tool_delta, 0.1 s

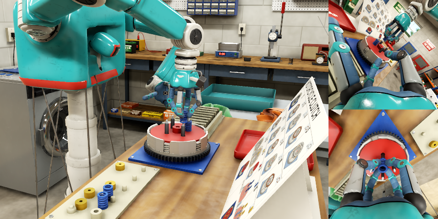R 60 254 851, -1 100 0, -93 0 36, 17, tips 0 -16 123, 15 0 122, 0 14 122, -15 0 122. L 29 263 1064, 27 -1 -96, 1 -100 1, 12, tips 0 13 123, 96 0 109, 0 -13 123, -93 0 111. Base. Camera 1242, 0 28 96, 100 -2 0

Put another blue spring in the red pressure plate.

R499500505500500500485t500509495i492497496m500494497r509497496 L500500500500500500499t500500500i500500500m500500500r497500497 B500500500
